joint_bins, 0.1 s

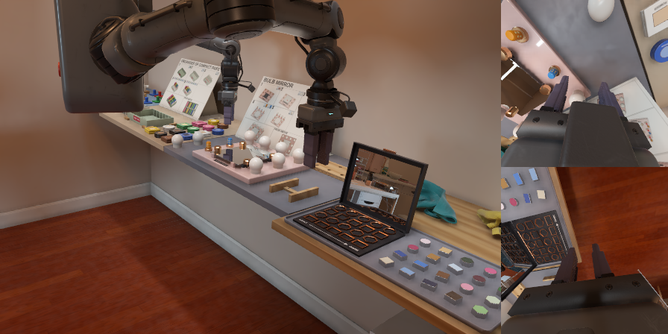R joints 129 62 -126 113 -82 16 28, 430 -370 242, 0 0 -100, -95 -32 0, 30. L joints 102 66 -117 83 -75 7 -98, 480 512 117, 0 0 -100, 42 91 0, 59. Torso joints 491. Base. Camera -5 -1192 543, 31 89 -33, 95 -31 5

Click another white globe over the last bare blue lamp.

128 128 128 128 128 128 128 81 131 143 129 138 125 123 123 159 128 128 128 128
